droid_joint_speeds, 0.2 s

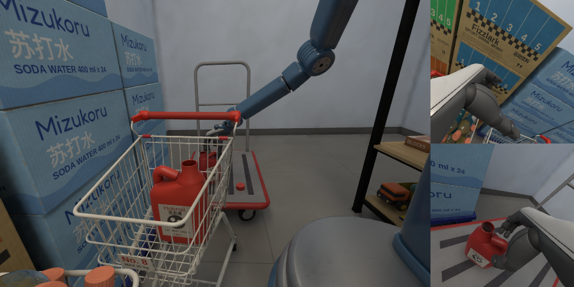R joints -7 37 -8 60 4 -24 67, 510 -711 343, 11 5 -99, 68 -74 4, 65, tips 21 23 176, 33 110 178, 9 109 177, -14 57 94, -30 56 84. L joints -9 49 -6 142 26 -49 102, 594 202 958, 41 -80 -44, -88 -48 5, 136, tips 21 15 175, 30 -148 177, 6 -149 178, -18 -150 173, -40 -147 146. Torso joints 327. Camera 418 355 810, 7 -93 -35, -100 -6 -3

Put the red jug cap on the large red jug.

[0.00, 0.01, 0.00, 0.00, 0.01, 0.00, 0.00, 0.52, 0.000, 0.000, 0.000, 0.000, 0.000, 0.000, 0.000, 0.000, 0.000, 0.000, 0.000, 0.000, 0.000, 0.000, 0.000, 0.00, 0.00, 0.00, 0.00, 0.00, 0.00, 0.00, 0.00, 0.000, 0.000, 0.000, 0.000, 0.000, 0.000, 0.000, 0.000, 0.000, 0.000, 0.000, 0.000, 0.000, 0.000, 0.000, 0.000]
